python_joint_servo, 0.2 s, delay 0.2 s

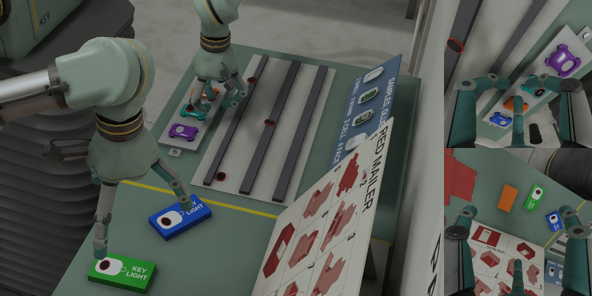R joints 114 63 -99 96 -123 126 78, 464 -410 221, 0 0 -100, 0 100 0, 142, tips 0 -82 147, 71 41 147, -71 41 147. L joints 96 26 -109 119 -119 87 -42, 402 86 28, 0 0 -100, -32 -95 0, 30, tips 0 23 133, 20 -11 133, -20 -11 133. Torso joints 293. Camera 821 -1009 946, -26 70 -66, 93 36 2
right.servo_j([1.991, 1.107, -1.731, 1.669, -2.144, 2.206, 1.359])
right.gripper.move(0.142)
right.move_thumb(0.000, -0.082, 0.147)
right.move_index(0.071, 0.041, 0.147)
right.move_middle(-0.071, 0.041, 0.147)
left.servo_j([1.670, 0.459, -1.907, 2.078, -2.078, 1.512, -0.728])
left.gripper.move(0.030)
left.move_thumb(0.000, 0.023, 0.133)
left.move_index(0.020, -0.011, 0.133)
left.move_middle(-0.020, -0.011, 0.133)
torso.move(0.293)

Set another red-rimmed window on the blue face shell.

right.servo_j([1.992, 1.108, -1.731, 1.669, -2.144, 2.206, 1.359])
left.servo_j([1.650, 0.438, -1.894, 1.676, -1.972, 1.516, -0.862])
left.move_middle(-0.020, -0.012, 0.133)
